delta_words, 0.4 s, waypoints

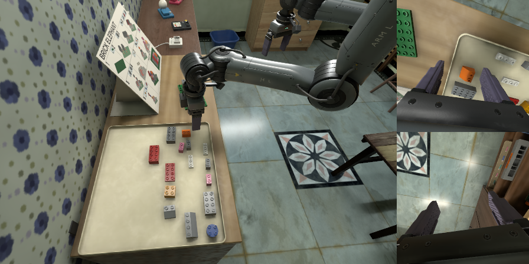R 355 482 854, 0 100 0, -89 0 -45, 94. L -3 542 483, 0 100 1, 21 1 -98, 70. Base. Camera 609, 2 79 61, 100 -3 0

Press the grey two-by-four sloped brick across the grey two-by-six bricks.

R right 0 tipaway 0 L left 1 down 8 near 147 tipnear 1 cw 2 B500500500
